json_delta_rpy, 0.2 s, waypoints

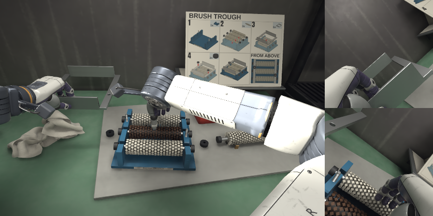R 570 -157 125, 11 2 -99, 99 12 11, 50, tips 15 15 124, 21 79 125, 4 80 125, -13 80 122, -27 82 109. L 530 100 181, 53 -5 -85, -84 9 -53, 1, tips 16 -37 123, 20 -55 124, 8 -52 124, -13 -51 122, -28 -52 109. Base. Camera 77 -231 507, 82 9 -56, 13 -99 4

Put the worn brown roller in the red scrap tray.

{"right": {"position": {"x": -1.0, "y": -0.1, "z": -3.0}, "thumb": {"thumb_x": 0.1, "thumb_y": -0.2, "thumb_z": 0.0}, "index": {"index_x": 0.0, "index_y": 0.2, "index_z": 0.0}, "middle": {"middle_x": 0.0, "middle_y": -0.7, "middle_z": -0.1}, "ring": {"ring_x": 0.0, "ring_y": 0.2, "ring_z": 0.0}, "little": {"little_x": 0.1, "little_y": 0.0, "little_z": 0.0}}, "left": {"position": {"x": -0.6, "y": 0.0, "z": 1.9}, "rotation": {"roll": 0.1, "pitch": -0.9, "yaw": 0.0}, "grip": 0.00, "thumb": {"thumb_x": 2.7, "thumb_y": -41.2, "thumb_z": -25.0}, "index": {"index_x": -0.7, "index_y": 22.5, "index_z": -10.9}, "middle": {"middle_x": -3.0, "middle_y": 10.9, "middle_z": -6.6}, "ring": {"ring_x": 0.0, "ring_y": 0.3, "ring_z": -0.1}, "little": {"little_x": 0.5, "little_y": 1.8, "little_z": -0.6}}, "base": {"forward": 0.1, "left": -0.1, "turn_left": 0.0}}
